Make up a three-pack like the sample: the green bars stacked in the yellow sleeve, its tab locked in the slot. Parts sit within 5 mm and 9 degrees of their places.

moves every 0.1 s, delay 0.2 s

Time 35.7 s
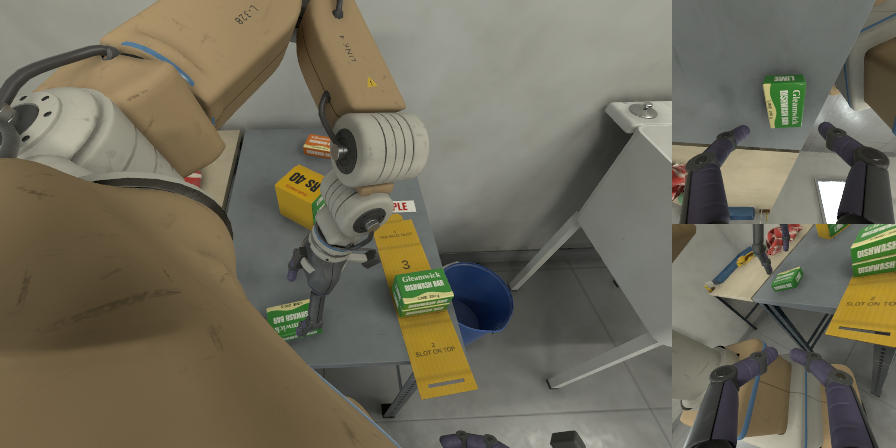C551 R534628262422545542562554557013t500485646i500514647e587594179 L483623312464593491523500403080t500548646i500451647e489527356 E553551

L495528496t500497500i500504500
L495527498t500491499i500512499e502532499
L496521498501501499500t500502500i500498500e499527500
L497513499
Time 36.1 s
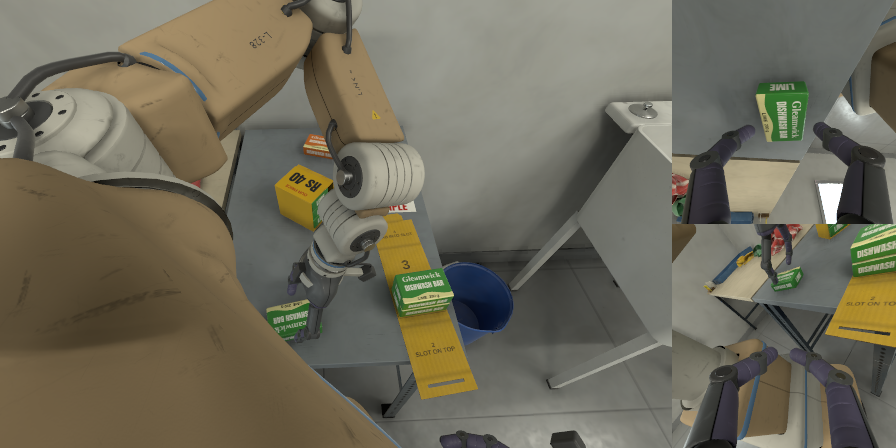C551 R534628262422545542562554557013t500485646i500514647e587594179 L482633311463593491523500403068t500543646i500458647e491534356 E553551

L498506499
hold
hold
hold
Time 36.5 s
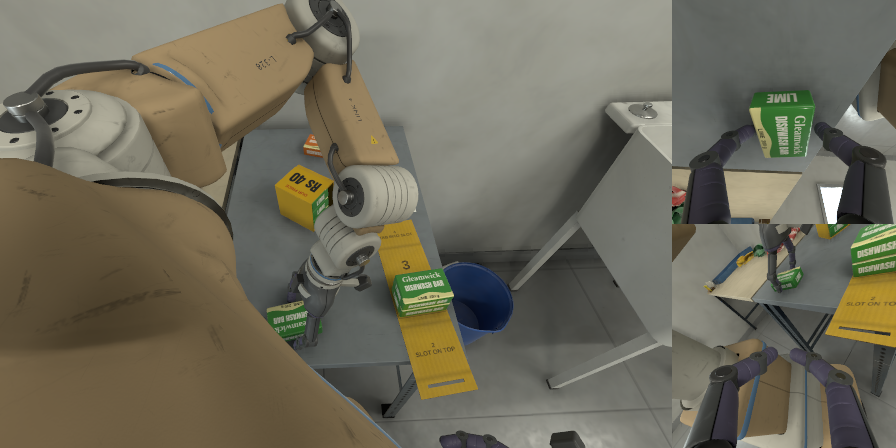C551 R534628262422545542562554557013t500485646i500514647e587594179 L481638311464593492522500402071t500544646i500457647e491542356 E553551

hold
Lt500494500i500506500
Lt500488500i500512500
Lt500488500i500512500
Lt500499500i500503500
Lt500494499i500510498
Lt500487497i500519495
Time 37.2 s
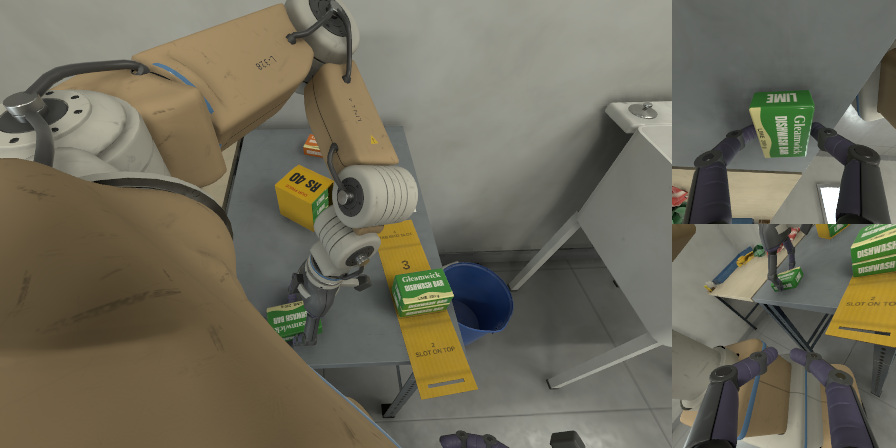C551 R534628262422545542562554557013t500485646i500514647e587594179 L481638311464593492522500402055t500536646i500464647e491542356 E553551

Lt500482496i500525493
Li500524494
Lt500482496i500526494
hold
hold
Li500526493
hold
L500498499
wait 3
L500485499
L503473500500497500500
L514470503500484500500
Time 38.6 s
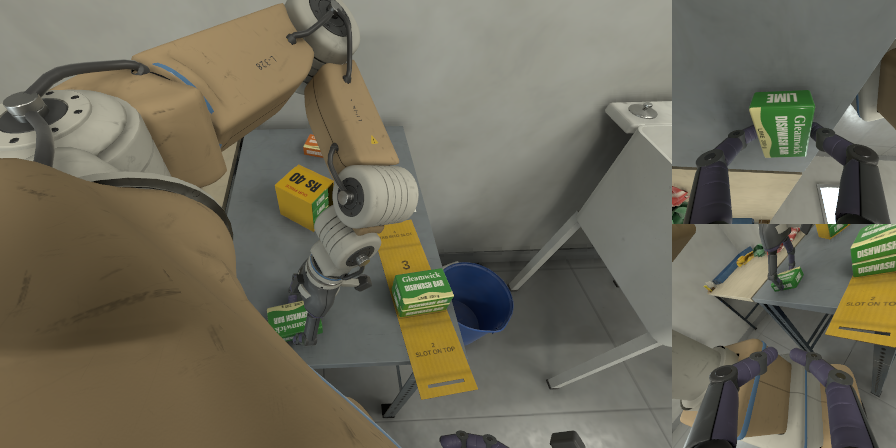C551 R534628262422545542562554557013t500485646i500514647e587594179 L481638311464593492522500402052t500534646i500466646e491542356 E553551

L525473506500470501500
L531480507500460501500
L530487507500456500500
L526492506500454500500
